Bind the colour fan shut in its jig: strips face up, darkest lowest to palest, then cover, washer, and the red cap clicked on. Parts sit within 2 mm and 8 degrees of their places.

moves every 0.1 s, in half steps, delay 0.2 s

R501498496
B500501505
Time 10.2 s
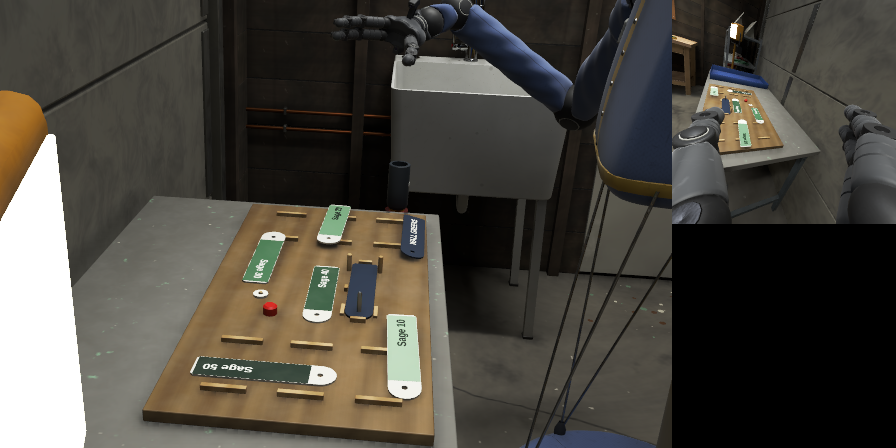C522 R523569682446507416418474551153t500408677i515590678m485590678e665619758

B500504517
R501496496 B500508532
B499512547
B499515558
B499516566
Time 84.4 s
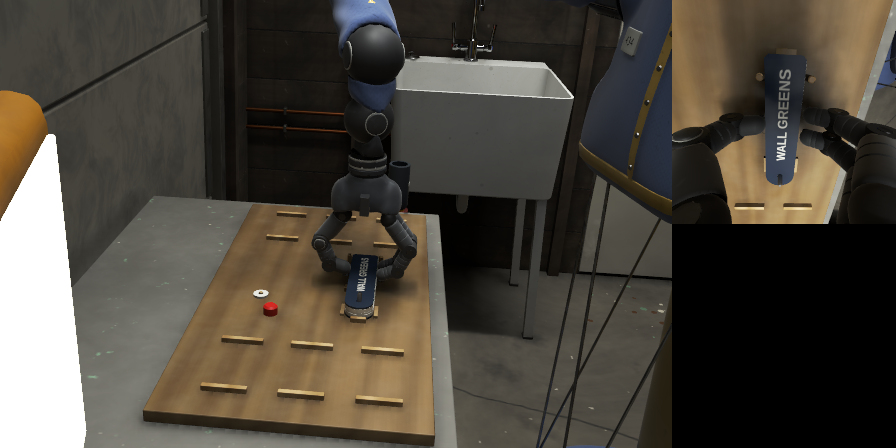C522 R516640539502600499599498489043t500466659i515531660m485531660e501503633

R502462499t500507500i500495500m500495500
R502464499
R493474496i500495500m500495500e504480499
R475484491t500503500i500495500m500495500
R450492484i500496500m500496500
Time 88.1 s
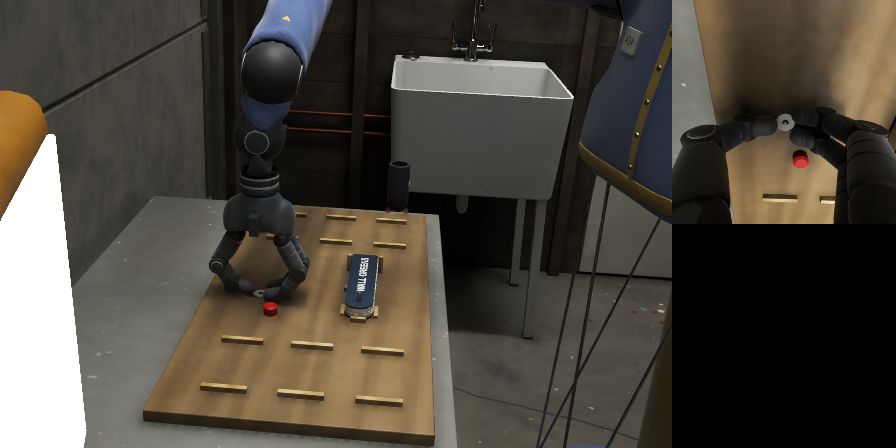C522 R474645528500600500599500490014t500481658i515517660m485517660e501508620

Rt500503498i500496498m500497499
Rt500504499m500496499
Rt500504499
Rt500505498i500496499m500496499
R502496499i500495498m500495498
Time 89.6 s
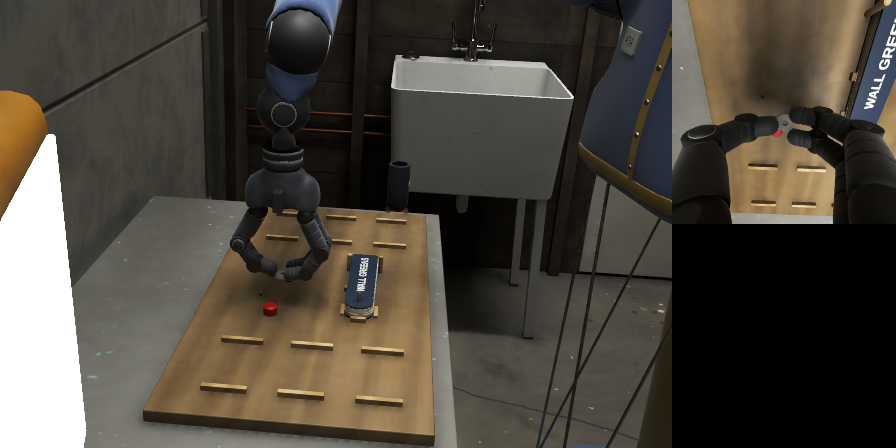C522 R489633519500600500599500490011t500482658i515515660m485515660e502500616

R574498458i500495497
R559500466m500495497e506502462
R542498476i500495498e505498472
R529498485e502504484
R515498492e500506492
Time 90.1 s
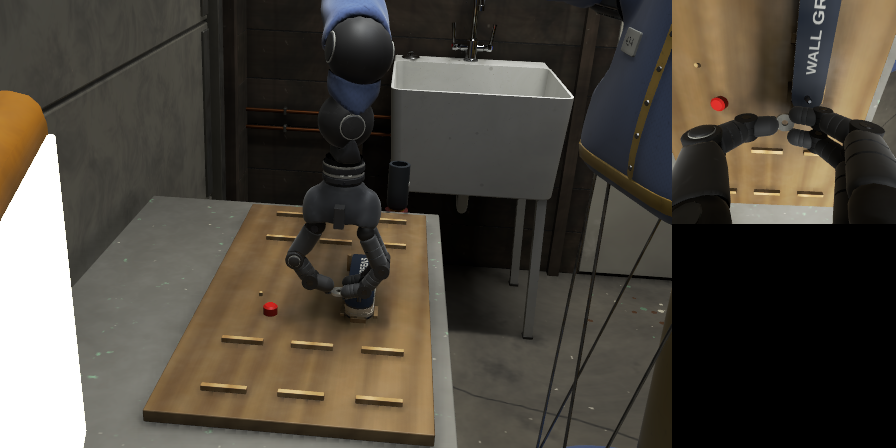C522 R506633509500600500599500490011t500482658i515515660m485515660e503501607

R507500496e499508496
Re499508498
hold
hold
hold
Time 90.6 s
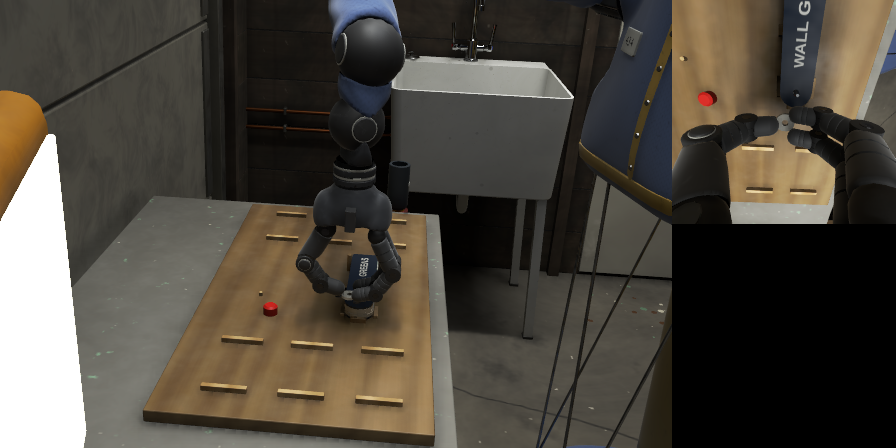C522 R509633508500600500599500490011t500482658i515515660m485515660e504501605

hold
R505496505
R508496515
R513498522
R518502526
R517502523
R513500520
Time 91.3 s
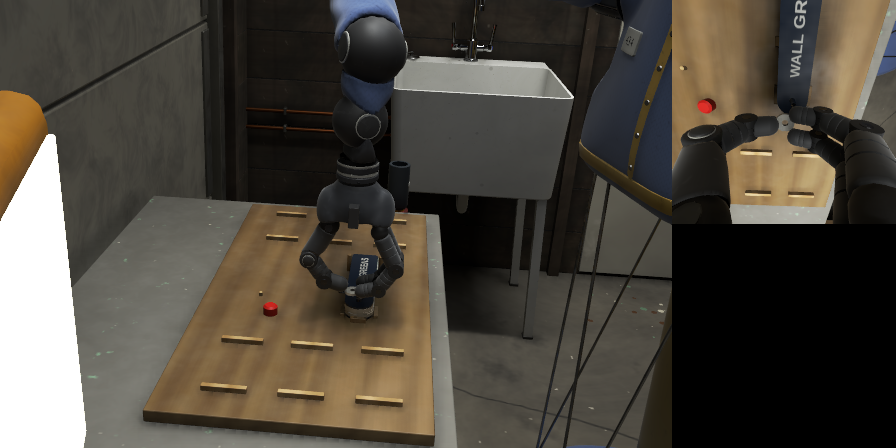C522 R511633511500600500599500490011t500482658i515515660m485515660e503501608

R509500513
R507502506
R505502503502500501500
R504502501
R502504499
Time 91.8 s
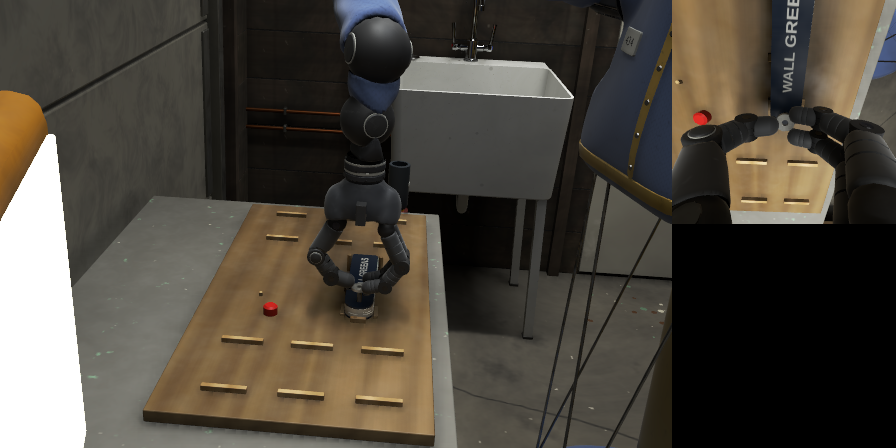C522 R513634515500600500599500490011t500482658i515515660m485515660e502501612

R502508499
R502512499
R502516499
R502514499
R501510498
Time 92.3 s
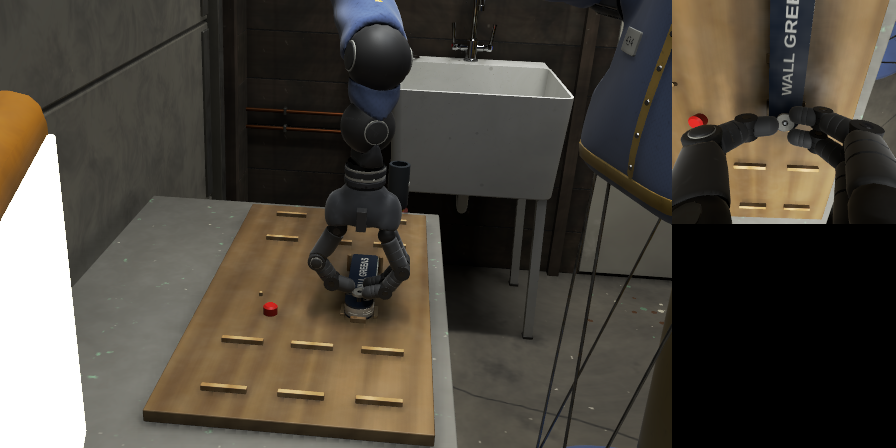C522 R513637516500600500599500490011t500482658i515515660m485515660e502503611

hold
R502500499
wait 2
Rt500503498i500497499m500497499
Rt500499500i500499500m500499500
Rt500498500i500502500m500502500
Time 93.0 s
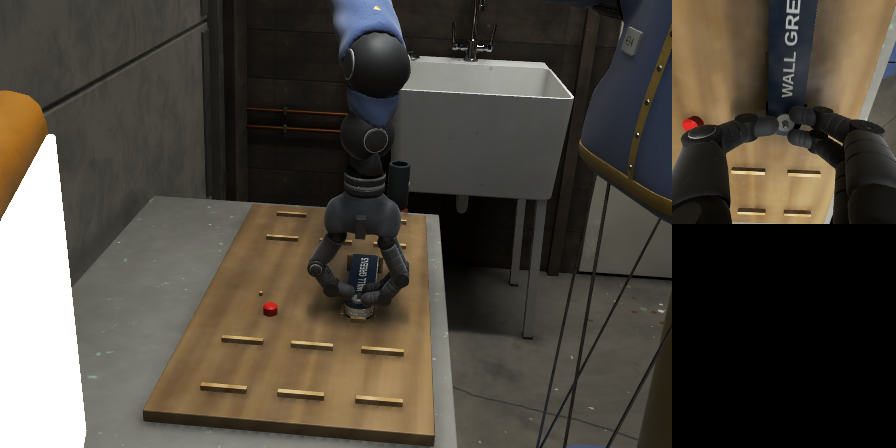C522 R513639516500600500599500490011t500482658i515515660m485515660e502505611

Rt500497500i500503500m500503500
Rt500497500i500505500m500504500
Rm500503500
hold
hold
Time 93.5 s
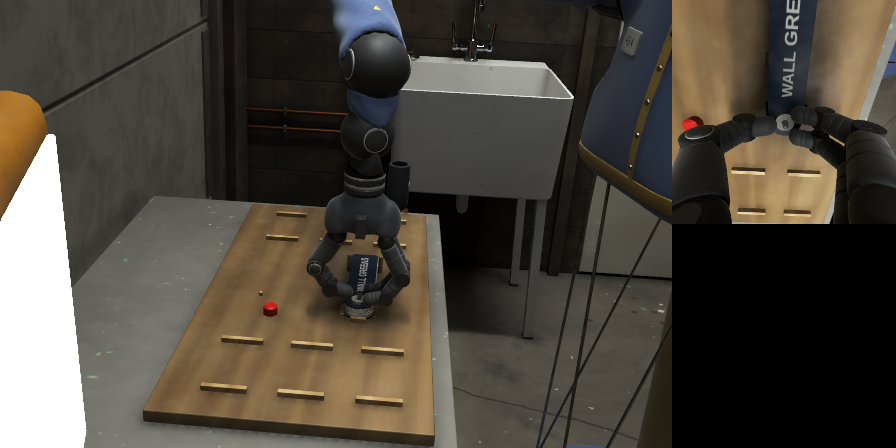C522 R513639516500600500599500490016t500479658i515518660m485518660e502505611

R502488499
R502472499
R502464499t500494501i500506500m500506500
R502468499
R492478498e503482503
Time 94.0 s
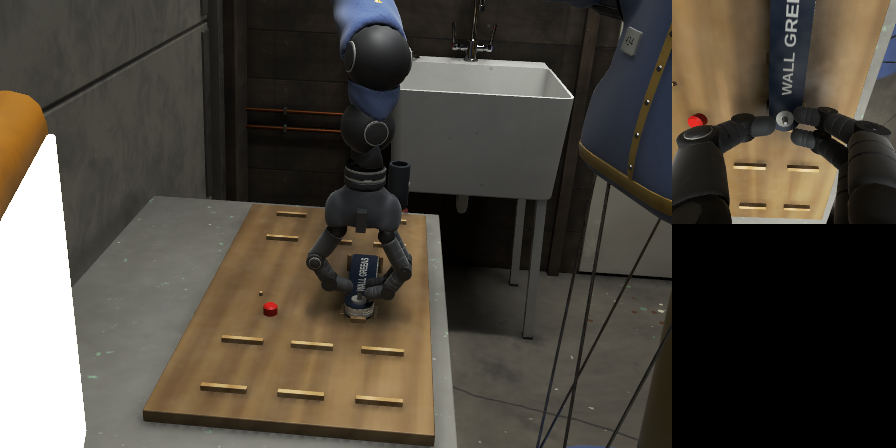C522 R513635516500600500599500490019t500479658i515520660m485520660e502503611

R474488497
R445494496
R412496495
R398496493
R406498493e500504492
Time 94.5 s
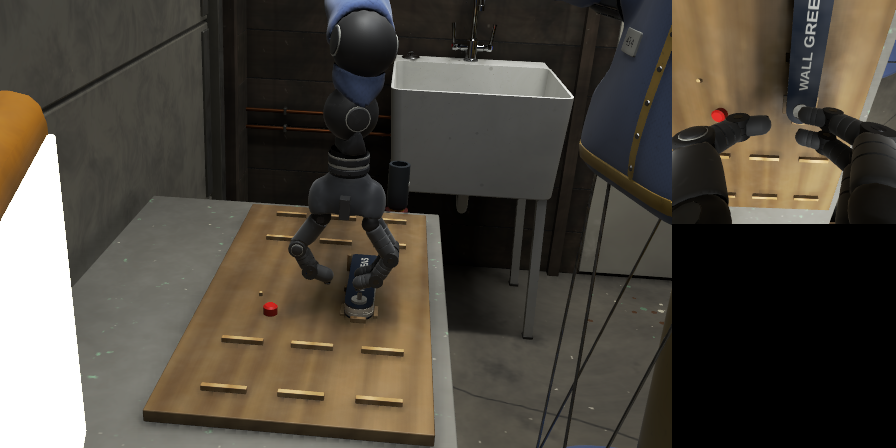C522 R504631515500600500599500490030t500473659i515526661m485525660e503499612

R425498494
R441496495
R460496495
R474498497
R486498498
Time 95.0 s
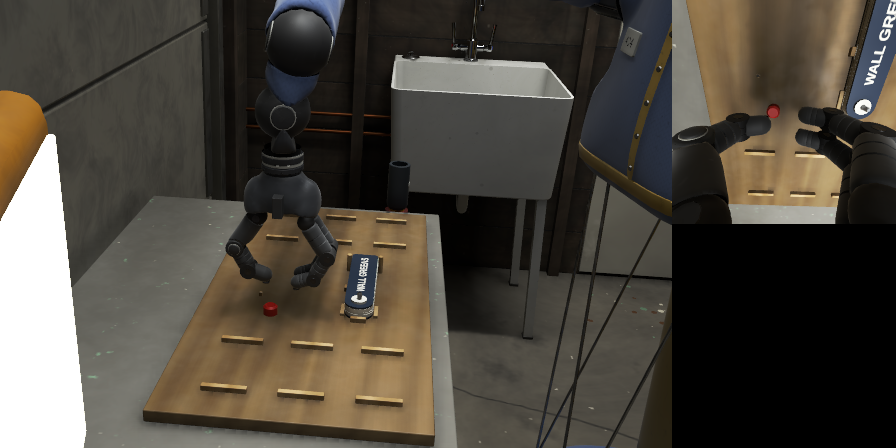C522 R483631514500600500599500490030t500473659i515526661m485525660e503500611

hold
hold
hold
hold
hold
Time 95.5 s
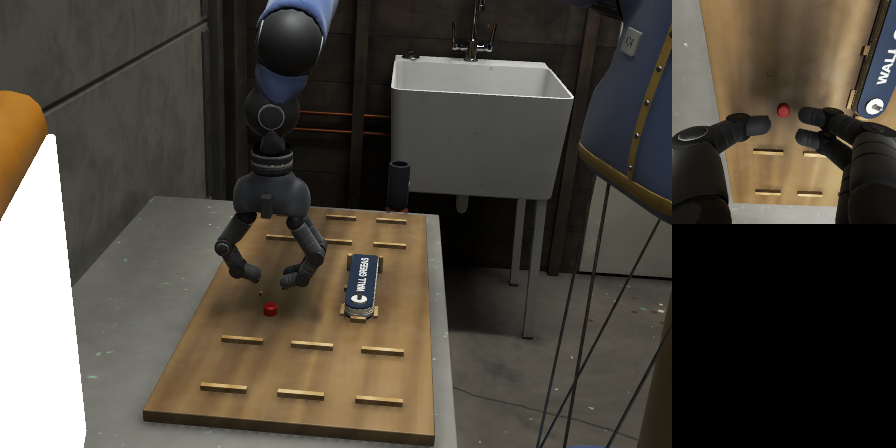C522 R480631514500600500599500490030t500473659i515526661m485525660e503500610

R501510498
R501524496
R501538496
R499542498
R501538498
R502530499e498520491
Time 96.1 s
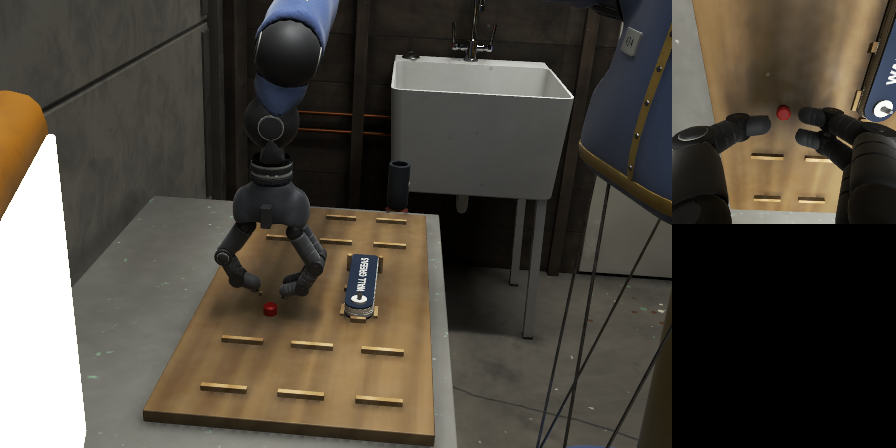C522 R480636514500600500599500490030t500473659i515526661m485525660e502504609

R504520499
R502510499
R502506499
hold
hold
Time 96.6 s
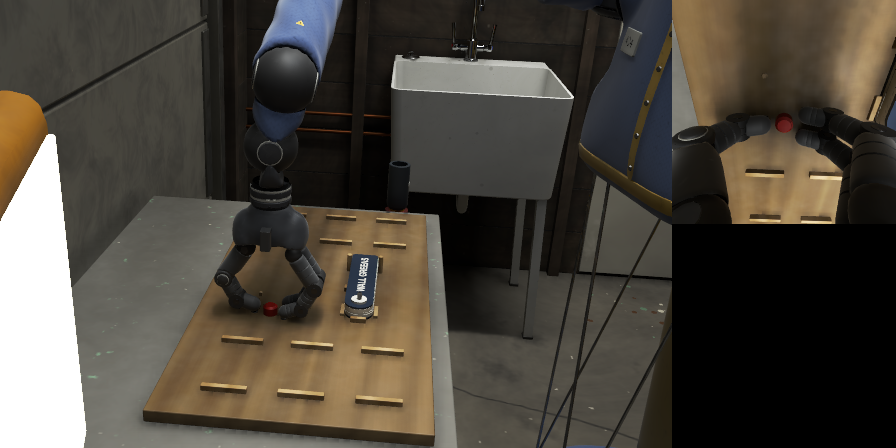C522 R479644514500600500599500490030t500473659i515526661m485525660e502508607

Rt500508500i500495500m500495500
hold
Ri500495500m500495500
Ri500495500m500495500
Rt500502500i500495500m500495500
Ri500495500m500495500
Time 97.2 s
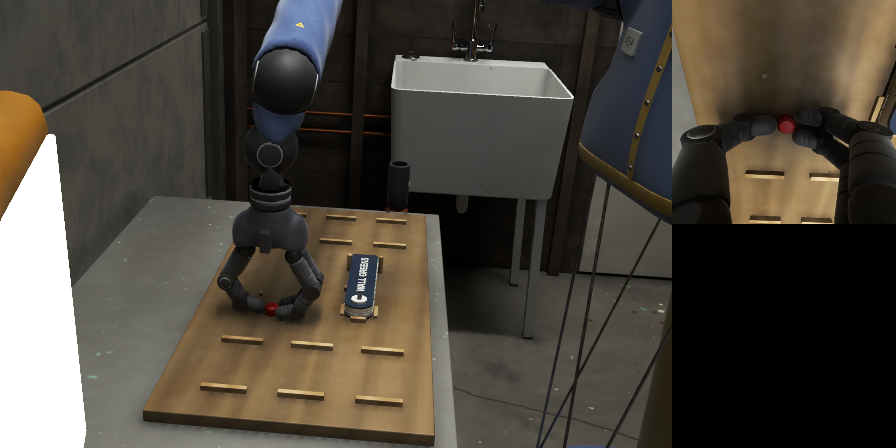C522 R479645514500600500599500490019t500480659i515521660m485521660e502509607

Rt500503500i500495500m500495500
Rt500499500i500499500m500499500
Rt500501498i500499499m500499499
Rt500503497i500498498m500498498
Rt500505497i500497498m500497498
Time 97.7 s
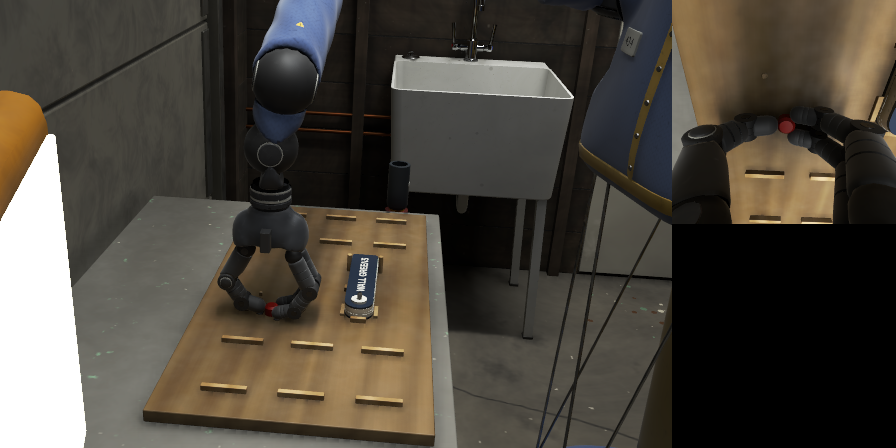C522 R479644514500600500599500490013t500481659i515516661m485516660e502509607

Rt500504498
Rt500504499i500496499m500497499
hold
Rm500496499
Rt500504498i500496498
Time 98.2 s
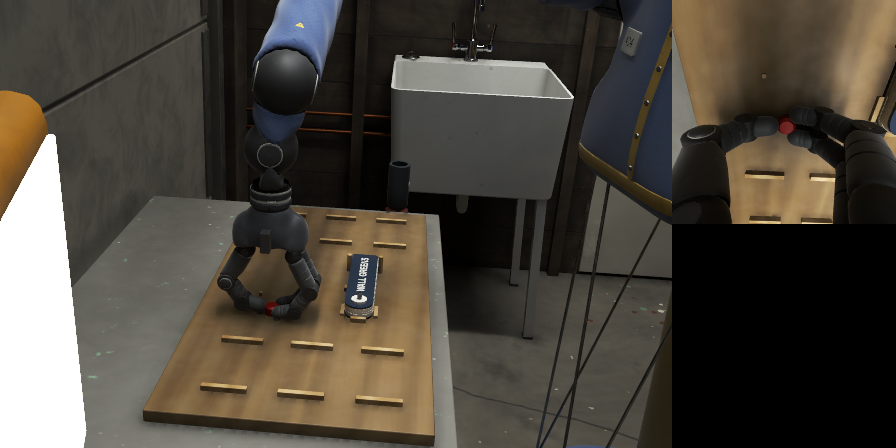C522 R479645514500600500599500490011t500482658i515516660m485515660e502509607

hold
R502492499
R502484499
R502466499
R502448499
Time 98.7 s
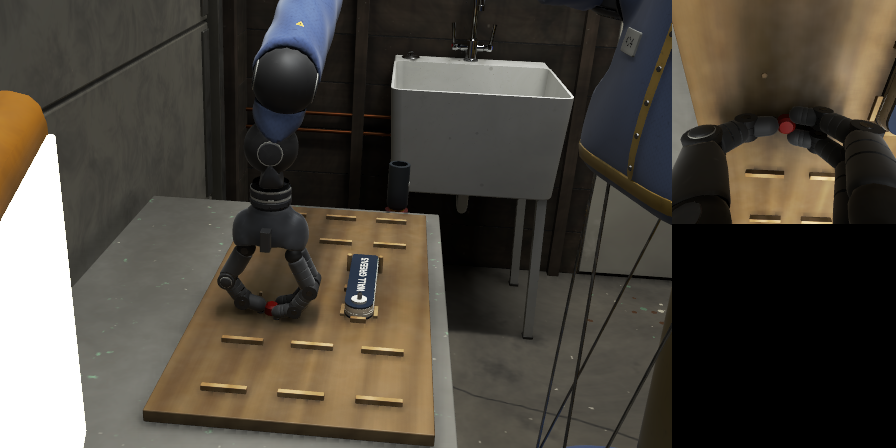C522 R479643514500600500599500490011t500482658i515515660m485515660e502508608

R502446499
R502462499
R509476496
R524484494
R550488491e502494494
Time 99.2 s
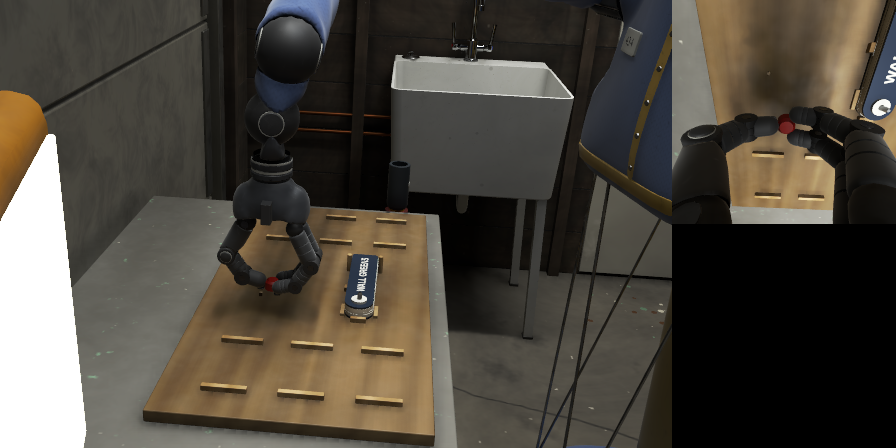C522 R480633513499600500599501490011t500482658i515515660m485515660e503502609

R579492484e502496492
R590496481e502502486
R583500483e502504486
R570498486
R557498488
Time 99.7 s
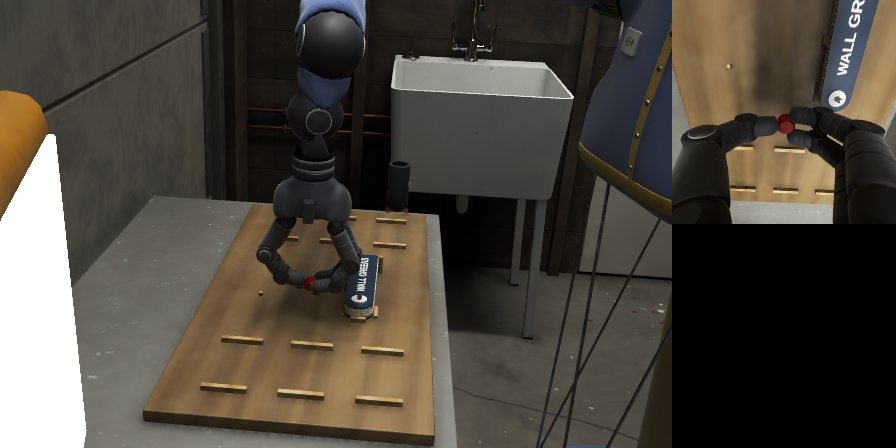C522 R496631510499600500599501490011t500482658i515515660m485515660e503500608

R542498491
R529498493m500496497
R520498495
R511498497
hold
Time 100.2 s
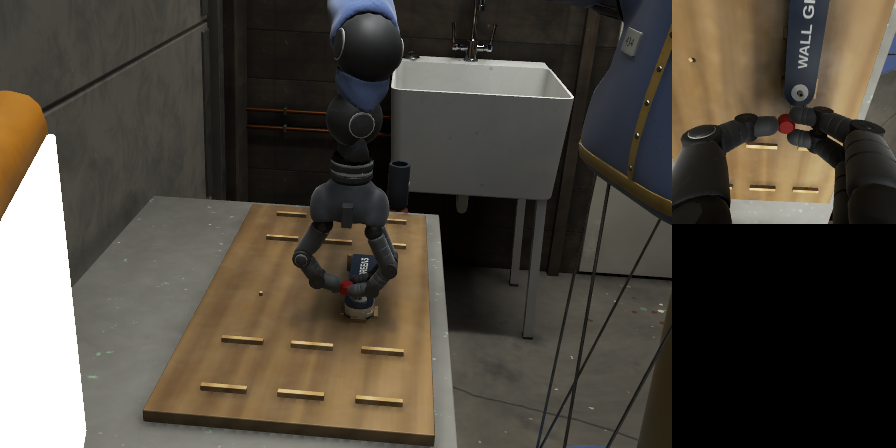C522 R508631508499600500599501490011t500482658i515515660m485515660e504500605

hold
hold
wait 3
R505498505
R509500513
R513502520
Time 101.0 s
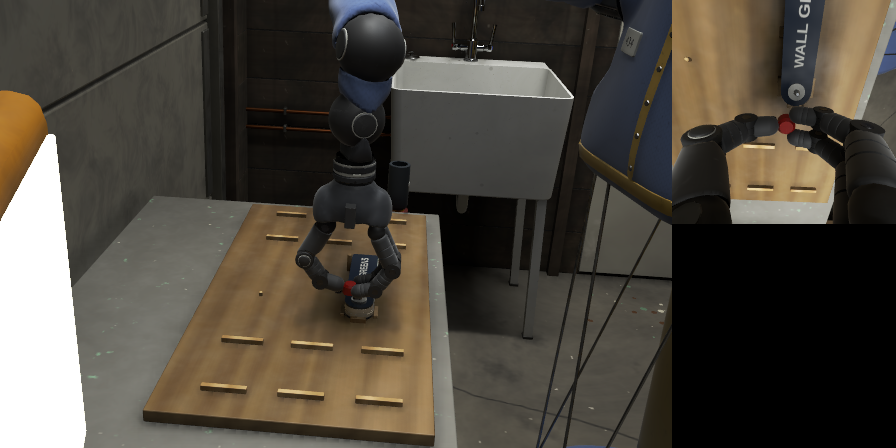C522 R509631508500600500599500490011t500482658i515515660m485515660e504500605

R516502525499500498500
R516504525
R513504522
R509506513
R507506506
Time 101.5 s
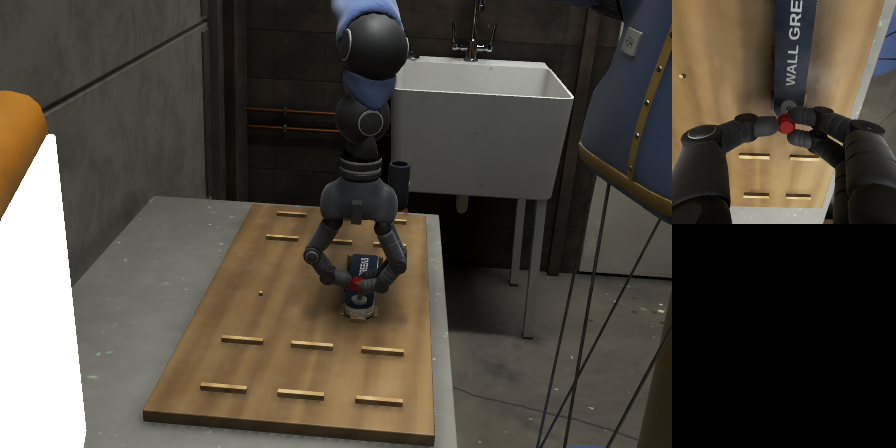C522 R512633514501600499599499490011t500482658i515515660m485515660e503501611

R505506503
R502504501
R502504501
R502506501e499504496
R502508499e499504496
